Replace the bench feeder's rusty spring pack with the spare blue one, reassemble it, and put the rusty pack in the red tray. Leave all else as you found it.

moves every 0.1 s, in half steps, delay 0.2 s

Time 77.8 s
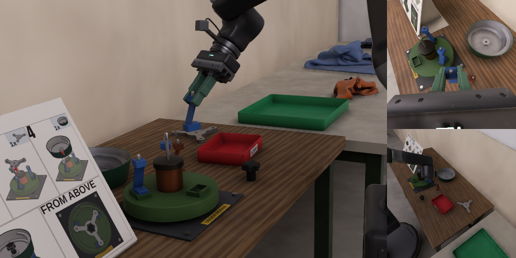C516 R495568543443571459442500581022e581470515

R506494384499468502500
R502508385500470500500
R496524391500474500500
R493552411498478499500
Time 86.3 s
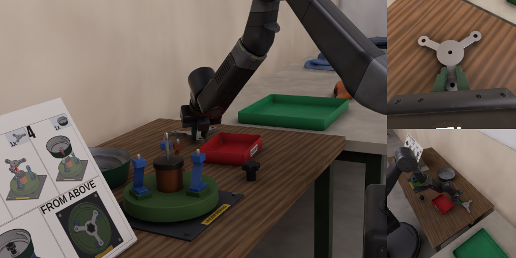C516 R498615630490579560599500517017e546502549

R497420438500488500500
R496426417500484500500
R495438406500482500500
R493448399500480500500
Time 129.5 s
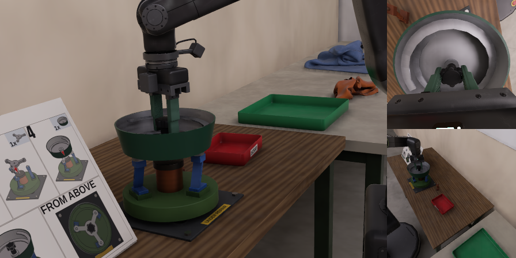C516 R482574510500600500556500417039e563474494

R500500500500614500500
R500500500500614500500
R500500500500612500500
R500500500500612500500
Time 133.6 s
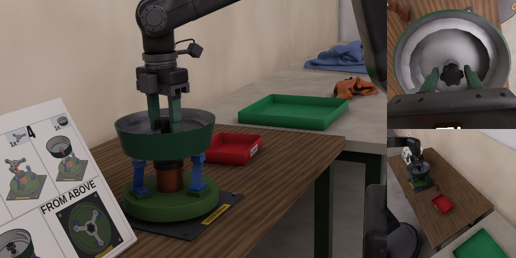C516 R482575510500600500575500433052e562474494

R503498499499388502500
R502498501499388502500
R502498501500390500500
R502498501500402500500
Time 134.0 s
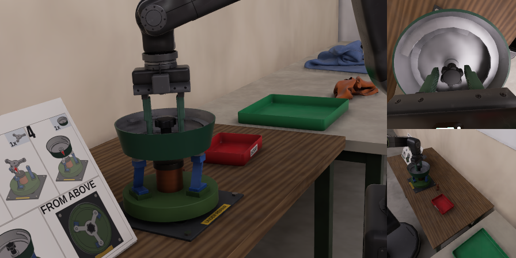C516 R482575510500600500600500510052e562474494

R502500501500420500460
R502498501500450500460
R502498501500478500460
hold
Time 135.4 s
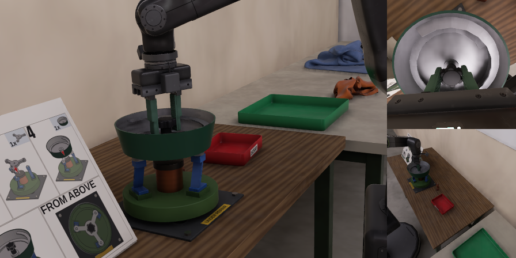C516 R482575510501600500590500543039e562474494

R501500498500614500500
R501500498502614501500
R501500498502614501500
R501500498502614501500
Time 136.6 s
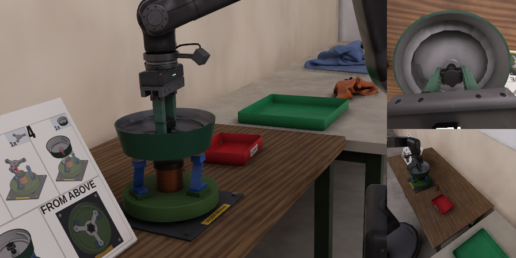C516 R482575510500600500454500411039e563474494

R499500502501614498500
R499500502501614498500
R501500503501614498500
R501500503501614498500
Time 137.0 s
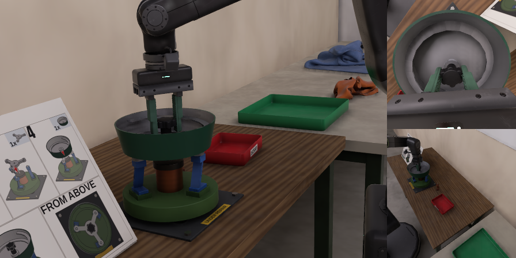C516 R482575509500600500403500474039e563474494

R501500503501614498500
R501500503501614498500
R503500503501610498500
R503500503501598498500
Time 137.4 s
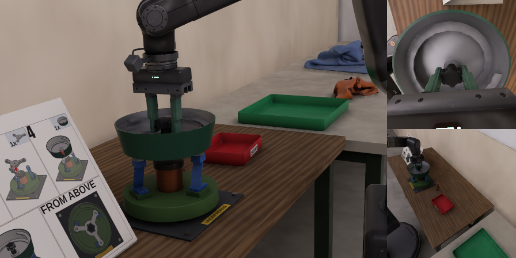C516 R482575509500600500416500555039e563474494

R504500501501580498513
R504500501500550500500
R504500501500522500500
hold
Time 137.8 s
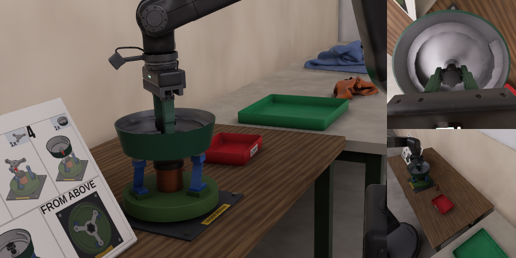C516 R481575510500600500467500595039e563474494

hold
R502498501
hold
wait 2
R502498501500462500500
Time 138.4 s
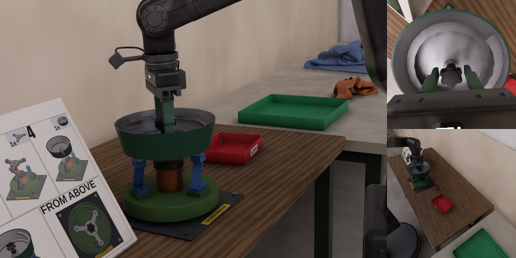C516 R482575510500600500472500596052e563474494

R502498501500424500500
R502498501500402500500
R503498499500392500500
R503498499500388500500
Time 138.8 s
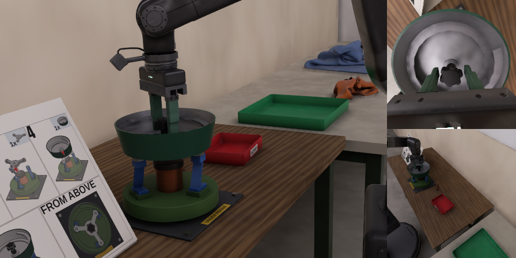C516 R482575510500600500440500580052e563474494

R502500501500388500500
R502500501500388500500
R504498501500386500500
R504498501500386500500
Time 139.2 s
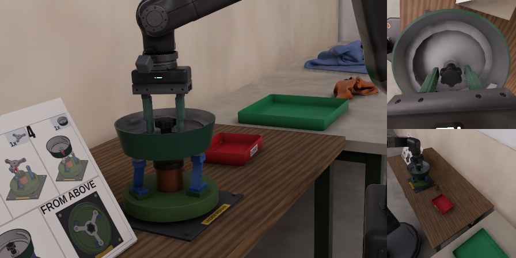C516 R481575510500600500401500510052e563474494

R502498501501388498500
R503498499501388498500
R503498499498388499500
R502498501498388499500
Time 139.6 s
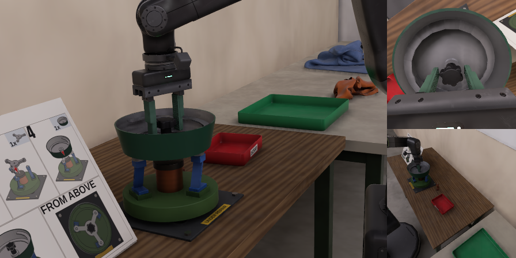C516 R482575510500600500426501433052e562474494

R502500501500388500500
R502500501500386500500
R502498501500386500500
R502498501500388500500
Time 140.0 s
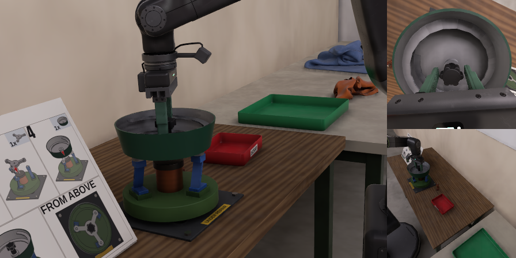C516 R482575510501600500500500400052e562474494

R503498499499388502500
R503498499499388502500
R504498501500388500500
R502500501500388500500
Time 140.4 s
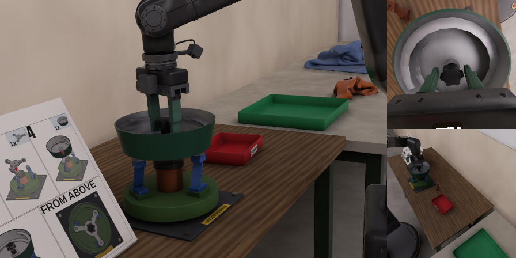C516 R482575510500600500574500433052e562474494

R502500501500386500500
R502498501500386500500
R502498501500390500500
R502498501500404500500
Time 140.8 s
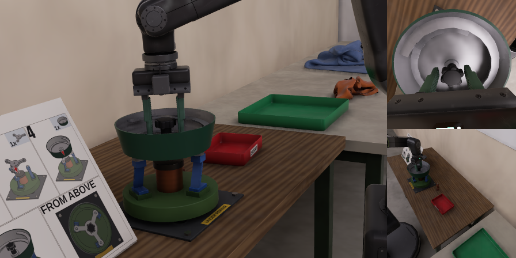C516 R482575510500600500599500510052e562474494

R503498499500422500460
R503498499500452500460
R502498501500480500460
R502498501500494500460
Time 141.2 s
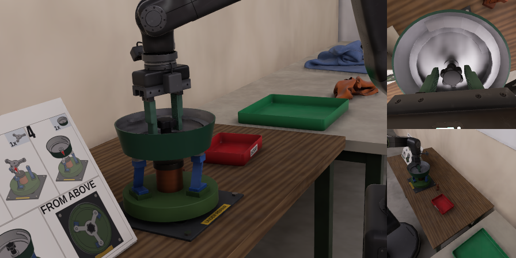C516 R482575510500600500573499568051e562474494

R502498501499498502490
R502498501499500502490
R502498501500502500490
hold
hold
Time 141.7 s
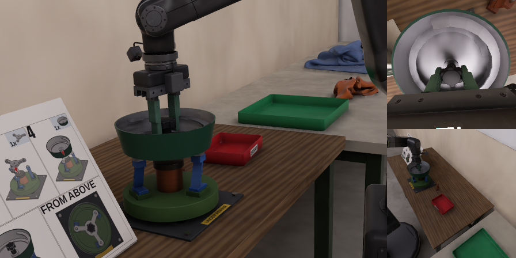C516 R482575510501600500569499572039e562474494

hold
hold
R502498501499534502500
R502498501499572502500
R502498501500596500500
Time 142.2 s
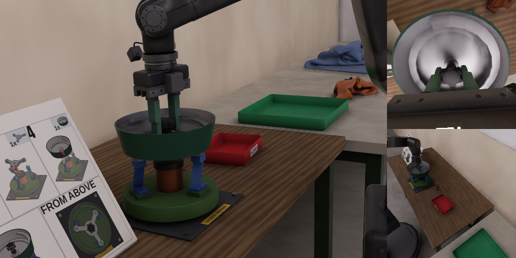C516 R482575510501600500572499570039e562474494

R502498501500606500500
R500498500500612500500
R500498500502614501500
R500498500502612501500
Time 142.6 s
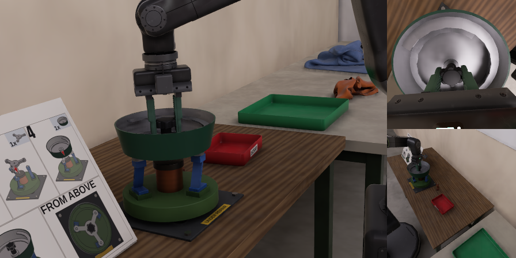C516 R482575510501600500600499505039e562474494

R500498500502612501500
R500498500502612501500
R500498500502614501500
R500498500502614501500
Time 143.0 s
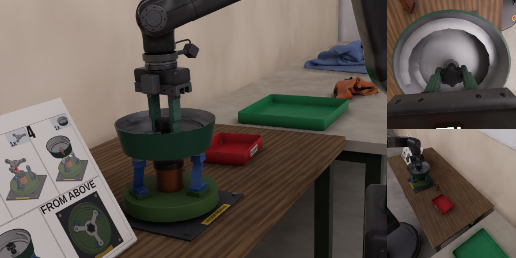C516 R482575510500600499571499429039e562474494

R502498501502612501500
R502498501503612499500
R502498501503612499500
R502498501503612499500
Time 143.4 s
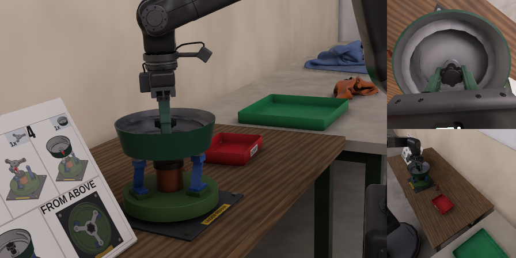C516 R482575510500600499495499400039e563474494

R502498501503614499500
R502498501501614498500
R502498501501612498500
R502498501501612498500
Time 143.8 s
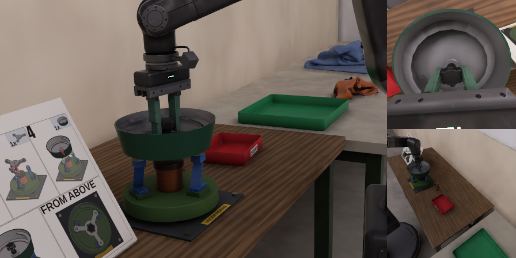C516 R482575510500600500423499437039e563474494

R502498501501610498500
R502498501501594498500
R502500501501572498500
R502498501501542498500
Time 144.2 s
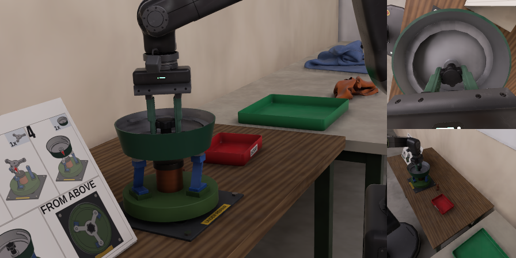C516 R482575510499600500401499511039e563474494

hold
hold
R502498501498506499500
hold
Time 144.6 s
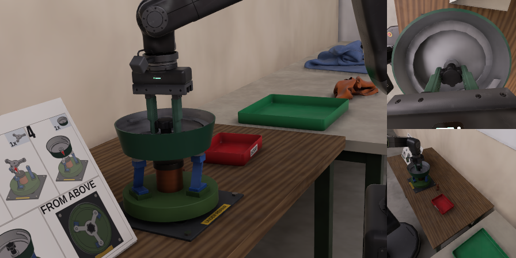C516 R482575510500600501406500533039e563474494

hold
R502498501498506499519
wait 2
R502500501500504500500
R502496501
R503474499
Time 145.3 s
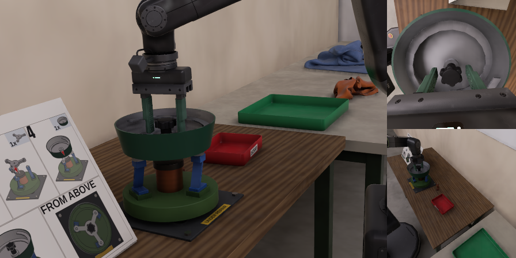C516 R482575510500600500406500535058e562474494

R502452501500500500482
R504438501498500499500
R504434506496502501500
R512438529488508504500
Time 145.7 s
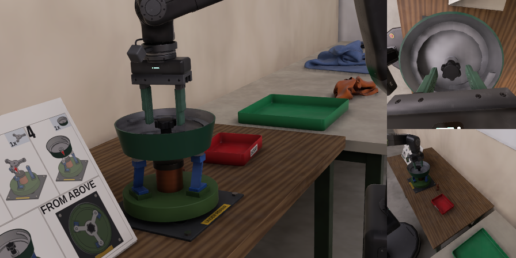C516 R482569510500600500406500535058e564473494

R518448554479514508500
R524476575468520513500
R526506587465526518500
R525524590463534522500
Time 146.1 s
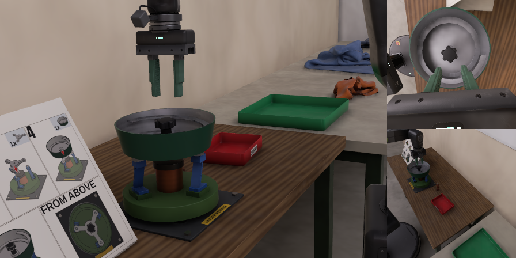C516 R484557518496599489409501542040e570471497

R523530590464542526500
R521532591470546528500
R519534590474550529500
R516544585478554529500
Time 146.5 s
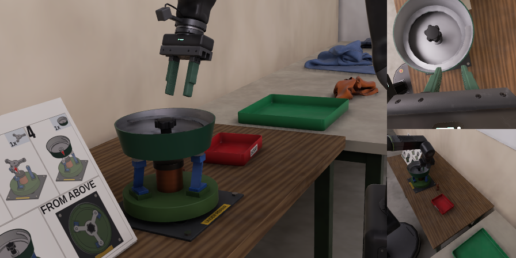C516 R489562537473590467424501565040e574470508

R513558582485554527500
R507572568490550524500
R500582551492546518500
R497578528494534511500
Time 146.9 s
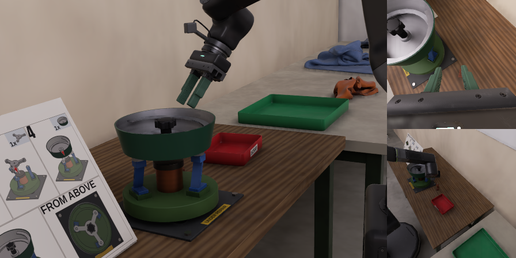C516 R491573556443577471454500589040e577471517

R496562511498520506500
R497534501501510504500
hold
hold
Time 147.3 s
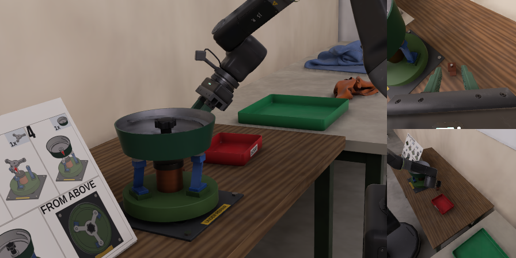C516 R490588561432571482474500597040e572475525

hold
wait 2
R499498496
hold
hold
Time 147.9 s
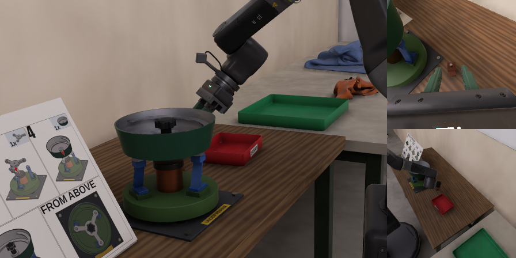C516 R490589561431570483475500597040e571475526

hold
R489518494
R480536491
R475540492
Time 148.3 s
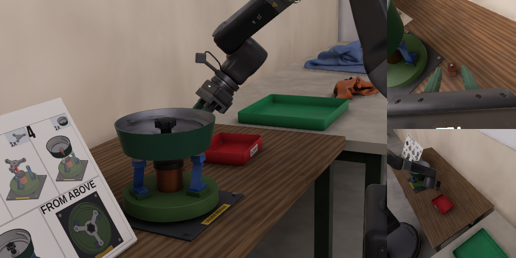C516 R490589561431570483475500597040e571475525

R481532494
R483528494500498500500
R485526495
R490516497500500500500
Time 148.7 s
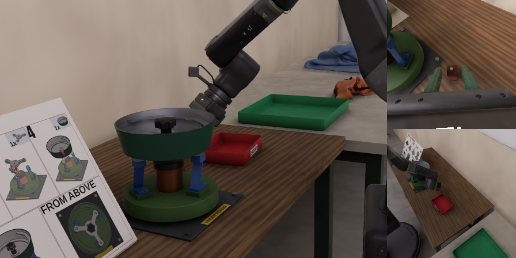C516 R485597559431571482475500597040e565479529

hold
R501498496
R501498496500500500460
hold
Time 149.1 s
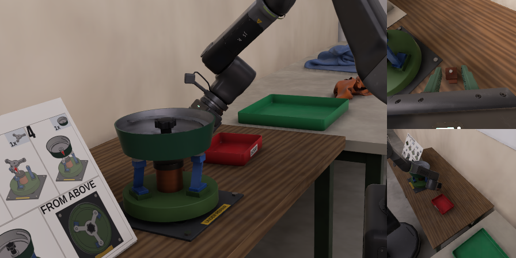C516 R483600559432571482475500597040e561481531

hold
R503498499
hold
hold
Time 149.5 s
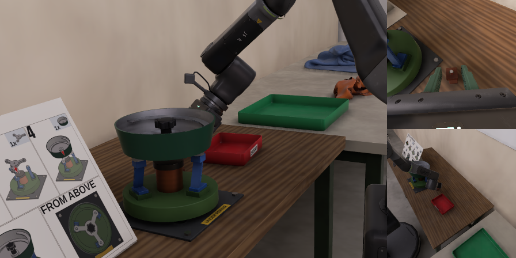C516 R483600559432571482475500597032e561481530

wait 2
R502472501500502500500
R507444504500504500500
R525426519502510501500
R544426538502518501500
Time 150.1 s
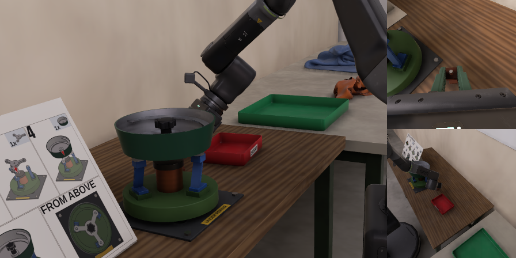C516 R483599559432571482475501597022e562481530

R564446557500524500500
R576470569500528500500
R581488575500530500500
R583494574500532500500
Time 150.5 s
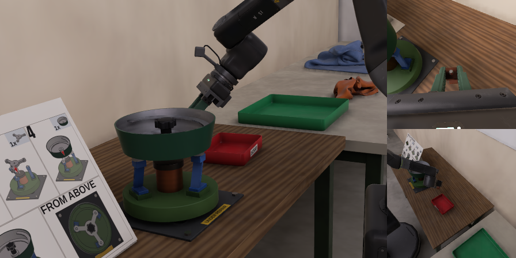C516 R492584567430571491487500599022e574474524

R584500572500530500500
R580504570500526500500
R564518555500518500500
R543528535500512500500
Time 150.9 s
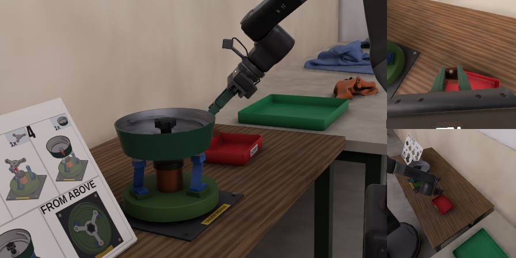C516 R509583583429571506509500600022e583471525

R522520516
hold
hold
hold
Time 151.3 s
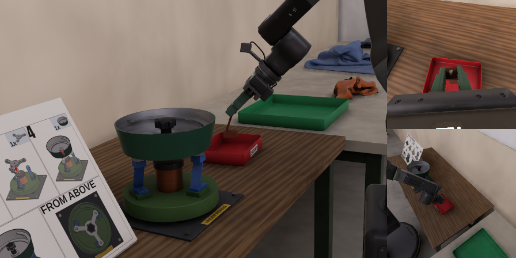C516 R519588592430571513519501598022e585473530

R501516498502500501500
R501534498
R501542498
R501538496
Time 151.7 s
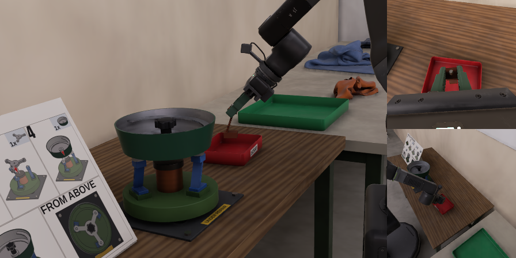C516 R519589592430571513519500598022e584473531

R501530496
R501524496500500500519
R501512498
hold
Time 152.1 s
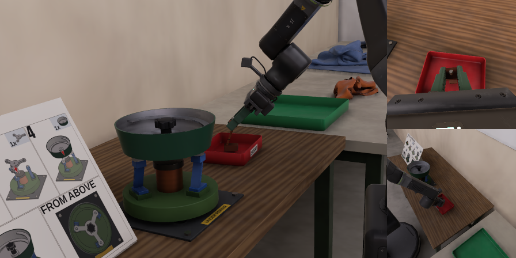C516 R519598592430571513519500598022e581477537

R501500498
hold
hold
hold
